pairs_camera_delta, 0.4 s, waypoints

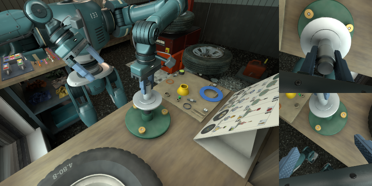R -160 -91 476, 59 62 52, -5 67 -74, 110. L 30 -18 515, 6 75 66, -68 51 -52, 31. Base. Camera 526, -6 -75 -66

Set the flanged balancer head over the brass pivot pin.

R: position x=+0 y=+0 z=+0 rotation rx=-0.1 ry=+0.3 rz=-0.3 | L: rotation rx=-0.1 ry=+0.2 rz=+0.1 grip=+15 | base forward=+0 left=+0 turn_left=+0.0
